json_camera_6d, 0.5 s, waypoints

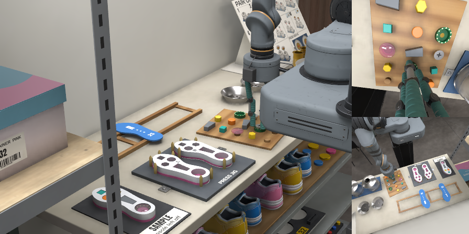R 241 14 1682, 3 92 40, -34 -37 87, 23. Camera 740, -2 -91 -41
{"arm": {"position": [0.241, 0.014, 1.682], "rotation": [-0.940, 0.161, -0.301, -0.340, -0.368, 0.865], "gripper": 0.023}}

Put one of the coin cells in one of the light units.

{"arm": {"position": [0.242, 0.015, 1.685], "rotation": [-0.941, 0.160, -0.297, -0.336, -0.368, 0.867], "gripper": 0.038}}
